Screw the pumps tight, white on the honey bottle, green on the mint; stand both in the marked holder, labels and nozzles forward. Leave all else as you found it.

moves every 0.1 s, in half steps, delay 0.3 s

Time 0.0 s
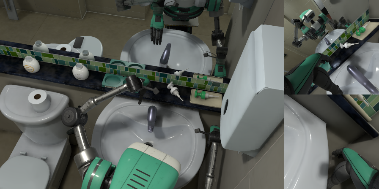C553 R604865442500600501537500593096t515488623i521606624m504606625r487607622l472604602e582856346 L505784462500600500463500407096t515512623i521394624m504394625r487393622l472396602e423778422

hold
R500492500 L500492498
R500478500e500480498 L498478496e511502505
R500462500502500500500e501458494 L498462496502500500500e517498506
R500448498e501446494 L498452496e518484502
R498446496e500446498 L498446496e522478501
R498454498e498450498 L500454500500500500500e518476498
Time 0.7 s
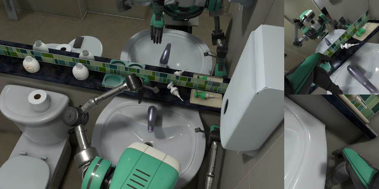C553 R604862443500600501537499593096t515488623i521606624m504606625r487607622l472604602e582855346 L505781462500600501462501407096t515512623i521394624m504394625r487393622l472396602e424778423

R500462502e496452496 L502462502e511474495
R500464502e498452496 L500464502e511474495
R500462500e498452496 L500462500e511474495
R500462498e498454496 L500462500e513474495
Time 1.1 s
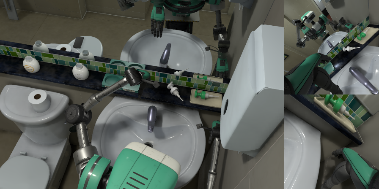C553 R604851442500600501537499593096t515488623i521606624m504606625r487607622l472604602e582843345 L505770461500600501463501407096t515512623i521394624m504394625r487393622l472396602e428774423

R500466498e496456496 L500466500e513476495
R500468500e496456496 L502468502e514480498
R500474500e497456494 L502474502e514484498
R500486500498500500500e499468494 L502488502498500502500e514496498
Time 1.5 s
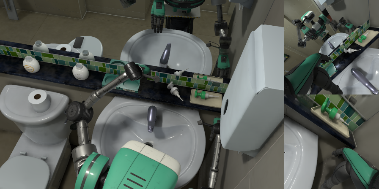C553 R604842442500600501537499593096t515488623i521606624m504606625r487607622l472604602e581833344 L505761462500600501462501407096t515512623i521394624m504394625r487393622l472396602e431768422

R500500500 Le512504501
R500504500 L500502502500500500500
L500498502
hold
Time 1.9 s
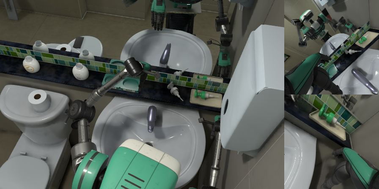C553 R604838442500600500537500593096t515488623i521606624m504606625r487607622l472604602e581824343 L505757462500600500462500407096t515512623i521394624m504394625r487393622l472396602e434764421

hold
R500496498
R502498498 B500501500
R504498496 B500502501
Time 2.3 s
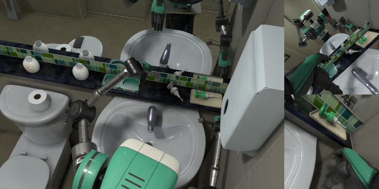C553 R604839443500600500537500593096t515488623i521606624m504606625r487607622l472604602e581824343 L505757462500600501462500407096t515512623i521394624m504394625r487393622l472396602e434765421

R506498497 B500503501
R509498495 B500504501
R511498493 B500504501
R513498491500502500500 B500505502
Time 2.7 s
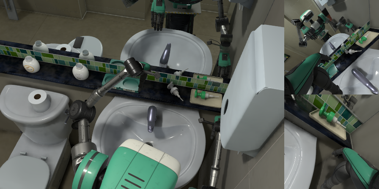C553 R604838442500600500536500593096t515488623i521606624m504606625r487607622l472604602e581824343 L505757462500600501463501407096t515512623i521394624m504394625r487393622l472396602e434765421

R515500492 B501506502
R517500490 B501507502
R517498490 B500508503
R519498490 B500509503
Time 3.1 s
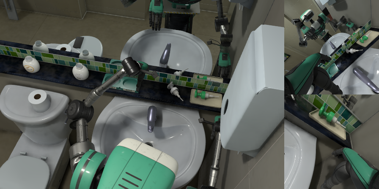C553 R604838442500600500537500593096t515488623i521606624m504606625r487607622l472604602e580824344 L502757463500600501463501407096t515512623i521394624m504394625r487393622l472396602e432765422

R522498486500502500500 B500510503
R524498485 B501510503
R526498485500502500500 B501511504
R528500485 B501511504
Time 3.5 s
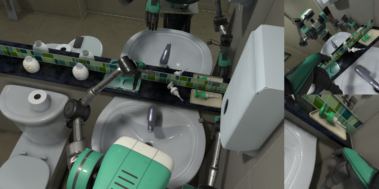C553 R604838442500600500536500593096t515488623i521606624m504606625r487607622l472604602e578824344 L498757465500600501464501407096t515512623i521394624m504394625r487393622l472396602e428765423

R528500485500502500500 B500512504
R530498483 B500513504
R532498482 B500514505
R533498480500502500500 B501514505
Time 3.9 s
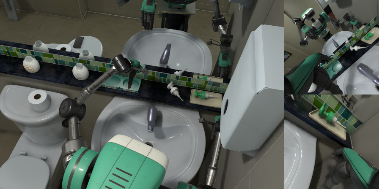C553 R605838442500600500537500593096t515488623i521606624m504606625r487607622l472604602e576824345 L492757467500600501465501406096t515512623i521394624m504394625r487393622l472396602e422765424

R533498480 B501514505
R536500482500502500500 B501515505
R537500480 B501516505
R537498478500502500500 B501516505
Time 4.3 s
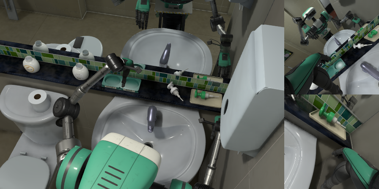C553 R604838442500600501536500593096t515488623i521606624m504606625r487607622l472604602e573824346 L484757469500600501466501406096t515512623i521394624m504394625r487393622l472396602e416765425

R537498478 B500516505
R539498478500502498500 B500516506
R539498476500504498500 B501517506
R541500477 B501517505
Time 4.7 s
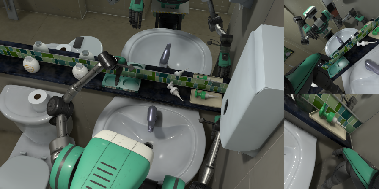C553 R604838443499600501536500593096t515488623i521606624m504606625r487607622l472604602e569823347 L475757472500600501468501405096t515512623i521394624m504394625r487393622l472396602e408765427

R541500479500502500500 B501517505
R539498478 B501517506
R541498477500502500500 B501517506
R541500477 B500517506
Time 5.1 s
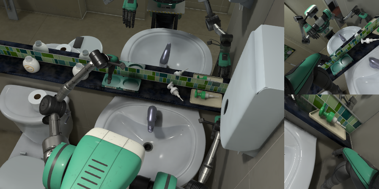C553 R605838442500600501536499593096t515488623i521606624m504606625r487607622l472604602e565823348 L466757474500600501469501405096t515512623i521394624m504394625r487393622l472396602e399765428

R541500477500502500500 B500517506
R541498477500504500500 B501517506
R539498478 B501517505
R539500478 B501517505
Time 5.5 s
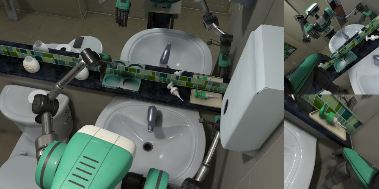C553 R604839443500600501536499593096t515488623i521606624m504606625r487607622l472604602e561821350 L457757477500600501471501404096t515512623i521394624m504394625r487393622l472396602e391765430

R541500479500502500500 B501517505
R539500478 B501516506
R539498478500502500500 B501516506
R537498478500502500500 B500516505
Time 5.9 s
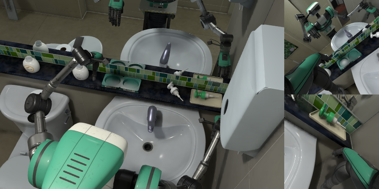C553 R604838443500600501536499593096t515488623i521606624m504606625r487607622l472604602e557820352 L447757479500600501473501404096t515512623i521394624m504394625r487393622l472396602e382765431

R537498480 L500500500 B500515505
R535498480500502500500 B501515505
R532498482 B501514505
R532500484500502498500 B501514504
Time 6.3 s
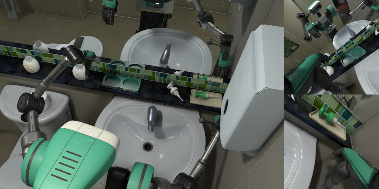C553 R605838443500600501536500593096t515488623i521606624m504606625r487607622l472604602e552818355 L438757481500600501474501403096t515512623i521394624m504394625r487393622l472396602e374765432

R532500484 B501513504
R530500481500502500500 B500513504
R528498483 B500512504
R528498483500502500500 B501511504
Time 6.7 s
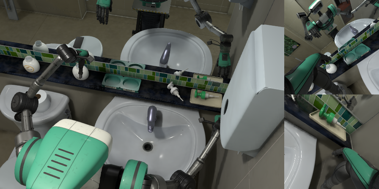C553 R604838443500600501536499593096t515488623i521606624m504606625r487607622l472604602e549816357 L431757483500600501475501403096t515512623i521394624m504394625r487393622l472396602e366765433

R526498487500502500500 B501511504
R523500489500502500500 B500510503
R521500488 B500509503
R520500488 B500508503
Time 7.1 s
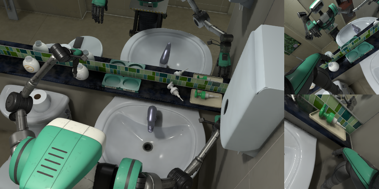C553 R604838443500600501536499593096t515488623i521606624m504606625r487607622l472604602e545814359 L423757484500600501477501403096t515512623i521394624m504394625r487393622l472396602e360765433

R517500490500502500500 B500508503
R517500490 B501507502
R515498492 B501506502
R513498495 B500505502
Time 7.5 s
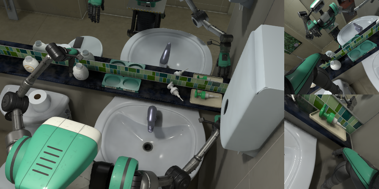C553 R604838443500600501536499593096t515488623i521606624m504606625r487607622l472604602e543812361 L418757485500600501478501403096t515512623i521394624m504394625r487393622l472396602e355765433

R511500495 B500504501
R507498493 B500503501
R505500495 B500503501
R504500498
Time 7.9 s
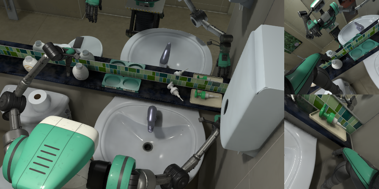C553 R604838444500600500536500593096t515488623i521606624m504606625r487607622l472604602e541811362 L415757486500600501478500402096t515512623i521394624m504394625r487393622l472396602e352765434

hold
R500500500
hold
hold
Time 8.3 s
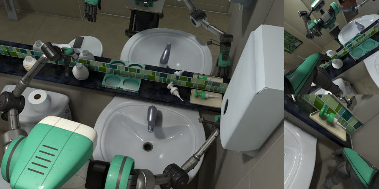C553 R604838443500600501535499594096t515488623i521606624m504606625r487607622l472604602e540810362 L414757486500600501478501402096t515512623i521394624m504394625r487393622l472396602e351765434

hold
hold
R496490500500500498500t500505501i500495501m500495500r500495500l500497502 L496506504503498494500
R492478499500500496500t500510501i500490501m500489500r500489500l500492504 L493516507505494489500e471510489
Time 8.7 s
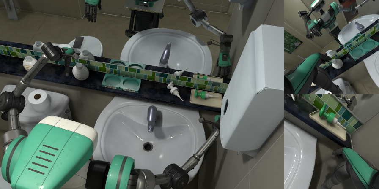C553 R604838443500600501535499594096t515488623i521606624m504606625r487607622l472604602e541810362 L414757486500600501478501402096t515512623i521394624m504394625r487393622l472396602e351765434

R486462498501498494500t500511501i500488501m500488500r500488500l500491504 L486530513508488481500e452518478
R478444497501498492500t500513500i500488500m500488500r500488500l501492504 L480542518509484471500e445538471
R470428500501498488500t500503500i500500499m500499500r500494500 L475556525515480461500e438560461
R465420506502498484500t500510500i500496500m500497500r500494500l500495502 L472568529518474454500e434576448
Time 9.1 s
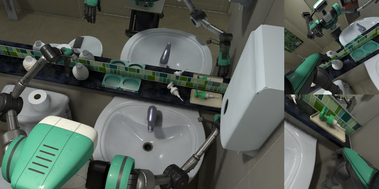C553 R603835443502600501535499594088t515495624i521597626m504599625r488599622l472599605e540811362 L413760487506600504482505402096t515512623i521394624m504394625r487393622l472396602e348767433

R463422520502496482500t500503500i500498500m500498500r500498500l500495502 L470572531518472452500
R460434536502496480500t500504500i500494500m500495500r500497500 L472574531518474452500
R457446555503496478500i500499500m500499500 L474574531520474452500
R458460570503496476500t500513499i500494500m500497499 L474574531520472452500
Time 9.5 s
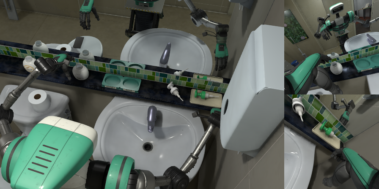C553 R597820444512599502533494594071t515506625i521591625m504592625r488589622l472591608e541811360 L409772494534592518502518402096t515512623i521394624m504394625r487393622l472396602e335779424

R456468581503496474500t500501500i500499500m500498500 L474576531520472452500
R455474589505494472500t500505500i500496500m500497500 L476576531520474452500
R457476590505494472500t500493500i500502500 L478576530518474450500
R458478584505496474500 L480576530518474452500
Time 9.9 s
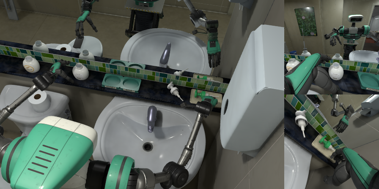C553 R589809457529596505529487595059t515513624i521585625m504588625r488587622l472589609e540809365 L404788502558571539530526408096t515512623i521394624m504394625r487393622l472396602e323790410

R463482572505496478500i500502500 L483568526517478458500
R471486557502496482500t500498500 L486556520514480465500
R481488538502496486500 L490538515509484477500
R489492523503498492500 L495524509506490485500
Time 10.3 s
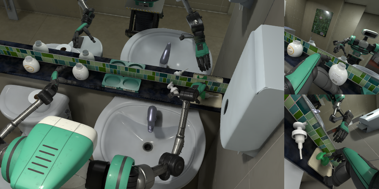C553 R580803476547588509522479595063t515508624i521586625m504586625r488587622l472589609e537807376 L400803509570541559555522419096t515512623i521394624m504394625r487393622l472396602e324805399

R495498509 L498510504
R498500502
hold
hold
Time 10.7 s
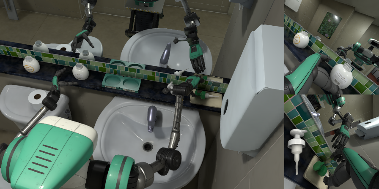C553 R576801484554583511518476595064t515507624i521586625m504586625r488587622l472589609e534805382 L398810512569526567565517426096t515512623i521394624m504394625r487393622l472396602e334820393

R508512503500500498500 L511502513500506500500
R518526504 L521506529500512500500
R527544507 L533510542500514500500
R533552508 L543514547500512500500
R535552508500502500500 L547516544e537498543
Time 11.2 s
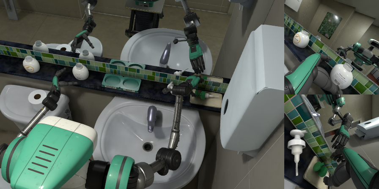C553 R577802484555583511518476595064t515507624i521586625m504586625r488587622l472589609e533805382 L398810513570526566564517425096t515512623i521394624m504394625r487393622l472396602e335820394

R532544506 L542514535500502500500e540502535
R520530502500500498500 L529508524
R510518499 L517504512
R504506498 L507502505
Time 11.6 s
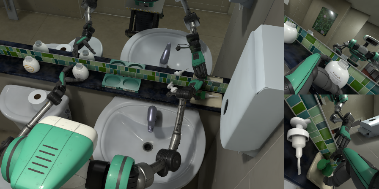C553 R584812486555583510519476595064t515507624i521586625m504586625r488587622l472589609e533806381 L408813523576525560558517420096t515512623i521394624m504394625r487393622l472396602e341819403

hold
hold
hold
R500502500500500502500 L506500501t500496501m500505500r500505500l500503502
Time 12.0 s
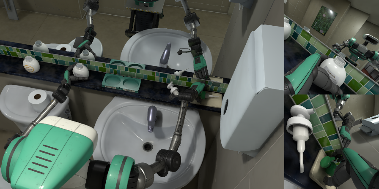C553 R587817486556582510519476595064t515507624i521586625m504586625r488587622l472589609e533806381 L412814527576525560558517420096t515512623i521394624m504394625r487393622l472396602e346820406

L510502501
Lm500505500r500505500l500503502
Lt500493500m500505500r500505500l500504502
Lm500505500r500505500
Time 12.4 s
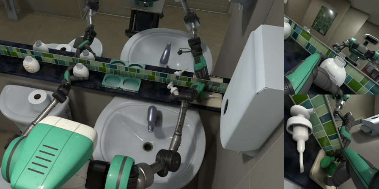C553 R587817486555583510519476595064t515507624i521586625m504586625r488587622l472589609e533806381 L412814527576525560558517420096t515511623i521394624m504395625r488394622l472396603e347820406

R500500500 Lt500495500m500505500r500505500l500503501
Rt501509500i500493500m500493500r500508500l500507497 Lt499500500m500505500r500505500
Rt503523501i501490501m499492502 Lm500505500r500505500
Rt503522500i501492501m499493502 Lm500505500r500505500l500504502
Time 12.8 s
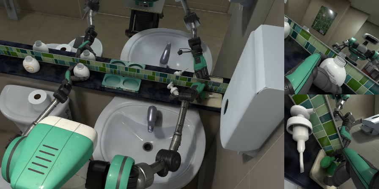C553 R587817486555583510519476595064t515507624i521586625m504586625r488587622l472589609e533806381 L413815527576526560558517420091t515504624i521393624m504402625r488402622l472401605e347820406

Rt502517500i501492501m500492501 Lm500505500r500505500l501509504
Rt501509499i500491500m500490500 Lm500505500r500505500l501514503
Rt501513498i499491500 Lt500492501i500503501m500501500r500497500l500503501
Rt500516496i499490499m501490499 Lt501477502i500510503m500504500l500494498
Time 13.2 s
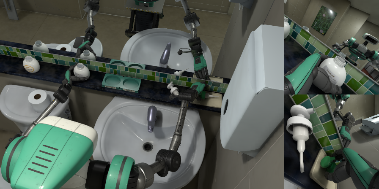C553 R587817486555583510519476595039t517525625i522578626m503579627r488595622l473592608e533806381 L413815527576526560558517420089t515505624i521393624m504408625r488408622l472403606e347820406

Rt499517496i499491499 Lt501463499i499517504m500507499
Rt498515496i500489498 Lt501461498i499519504m500511499
Rt497513496i500489498 Lt501461497i499519504m500513499
Rt497511496 Lt501462496r500502500l500501501
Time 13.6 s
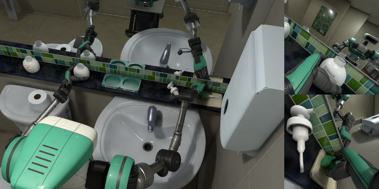C553 R587817486555583510519476595027t519530625i521568626m503577628r488595622l473592608e533806381 L413815527576526560558517420085t515503624i521396625m504409625r488408622l472410609e347820406

hold
hold
hold
hold
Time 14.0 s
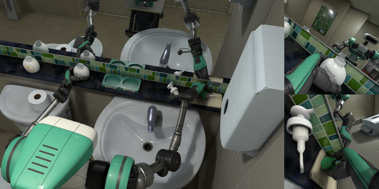C553 R587817487555583510519476595025t517530625i522564626m504577628r488595622l473592608e533806381 L413815527576525560558517420080t515500625i521399626m504411625r488407622l473406607e347820406

R500492496
R501484494
R499470492 L500496498
R493456489500500502500 L500492498
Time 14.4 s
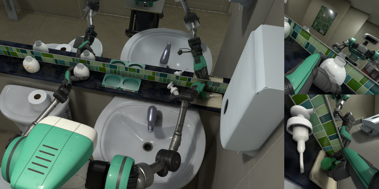C553 R587817487555583510519476595025t516530625i522563626m504576628r488595622l473592608e533806381 L413815527576525560558517420080t515500625i521399626m504412625r488408622l473409608e347820406

R480446486501502506500 L500486496
R462442483505504513500 L501478490i500516503
R440444483509506523500 L506474483500502500500
R417448484512508532500 L513474475500504500500
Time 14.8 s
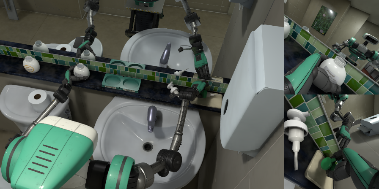C553 R586811485555583510519476595025t516529625i522563626m504576628r488595622l473593608e534805381 L413814527576526560558517420080t514500625i521399626m504412625r488408622l473409608e347820407

R401452486512510536500 L522476464500506500500
R393454487513510540500 L531480455500506500500t505460497i499514503m501509499
R391454485515512542500 L541486446500508500500e491504487
R391454485513512542500 L547490439500510500500e492506485
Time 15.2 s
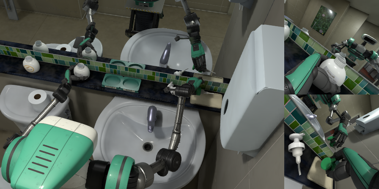C553 R573800481541590514527474593025t516529625i522562626m504576628r488595622l473593608e533806382 L415810523576526559557517419080t512501624i521400626m504412625r488408622l473409608e345819406

R391454485513512542500 L552494436500512500500t506460496m500509499e496510483
R389454485515510542500 L554496434500512500500e500512482
R389456485515510542500 L554496434500510500500e504512482
R391456485513512544500 L554496434500510500500e506512485
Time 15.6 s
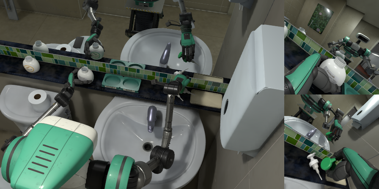C553 R549790479514597522542474587025t516529625i522562626m504576628r488595622l473593608e525809387 L423807512580526555552517416080t513501624i521401626m504412625r488408622l473408608e343820403

R389456487513512544500e463500522 L554498432500512500500e508514485
R389456487515510542500e489496511 L554496434500512500500e510514487
R391458485515510540500e497494506 L554496434500512500500e511514489
R391458485515510542500e495494509 L554494434500512500500e513514489
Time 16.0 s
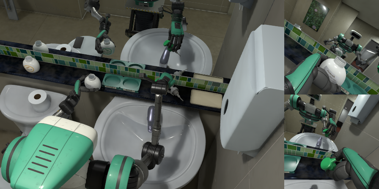C553 R524780476486594533557480580025t516529625i522562626m504576628r488595622l473593608e514811393 L435806497584526548545517412080t515501625i521400626m504412625r488409622l473408608e344823399

R389458485515510542500e493490511 L550494437500510500500e515514490
R387458485513510542500e495488511 L545496443500510500500e515512490
R389460485513510542500e496484514 L538496452500508500500e513510493
R393464485513510540500e498482514 L528498465500506500500
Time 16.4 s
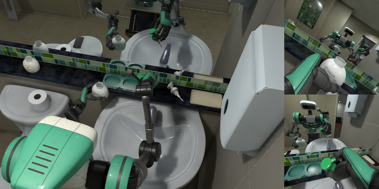C553 R499771473462581545568490573025t516529625i522562626m504576628r488595622l473593608e512810395 L447806482587526541538517409080t515501625i521400626m504412625r488409622l473408608e347826396

R403472487512508534500e499482512 L519498476500506500500
R415482490509506525500e495486511 L512498483
R434496492506504515500e497488510
R455504493503500508500e505490507
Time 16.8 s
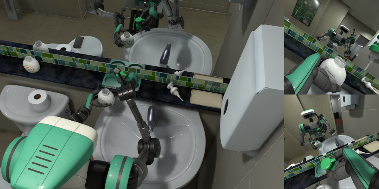C553 R474762470445561557574505567025t516529625i522562626m504576628r488595622l473594608e511807398 L455805472590526536533517407080t515500625i521400626m504412625r488409622l473408608e350829395

R472506495e504494502 L500498500
R484504498
R492502499
hold
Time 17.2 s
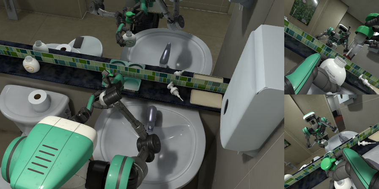C553 R459760469439551561575511565025t516529625i522562626m504576628r488595622l473594607e511804400 L457805469590526535531517406080t515500625i521400626m504412625r488409622l473408608e350829394

hold
Li499513502
R502500498
R504508496
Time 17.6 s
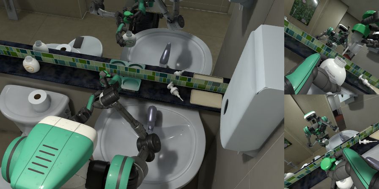C553 R456761469439550561575511565025t516529625i522562626m504576628r488595622l473594607e511804400 L457805469590526535531517406080t515500625i521400626m504412625r488409622l473408608e350829394

R507518495
R509532495
R506542497500500502500
R502548498
